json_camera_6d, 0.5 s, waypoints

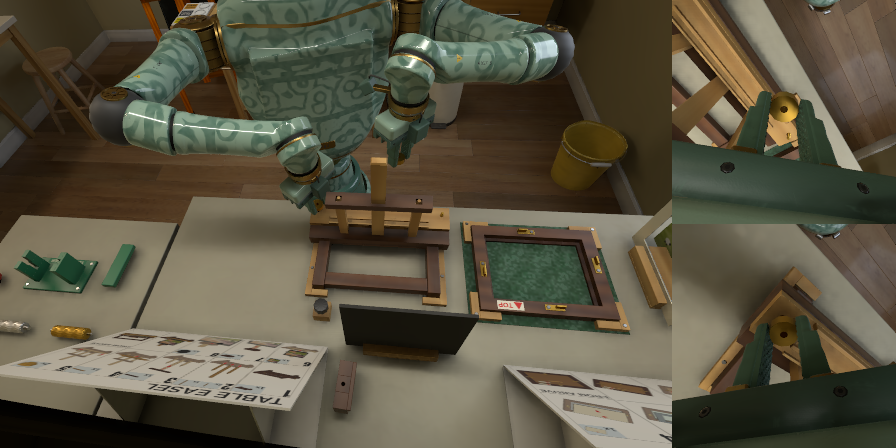R -42 -45 818, 14 47 87, 66 -70 27, 23. L 129 -138 748, 4 53 85, 79 -54 30, 25. Base. Camera 1584, -8 -58 -81
{"right": {"position": [-0.042, -0.045, 0.818], "rotation": [-0.737, -0.536, 0.412, 0.661, -0.701, 0.269], "gripper": 0.023}, "left": {"position": [0.129, -0.138, 0.748], "rotation": [-0.614, -0.655, 0.440, 0.788, -0.536, 0.303], "gripper": 0.025}, "base": [0.000, 0.000, 0.000]}

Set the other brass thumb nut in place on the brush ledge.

{"right": {"position": [-0.041, -0.040, 0.829], "rotation": [-0.736, -0.537, 0.412, 0.661, -0.701, 0.268], "gripper": 0.000}, "left": {"position": [0.129, -0.139, 0.748], "rotation": [-0.614, -0.655, 0.441, 0.788, -0.536, 0.302], "gripper": 0.000}, "base": [0.000, 0.000, 0.000]}
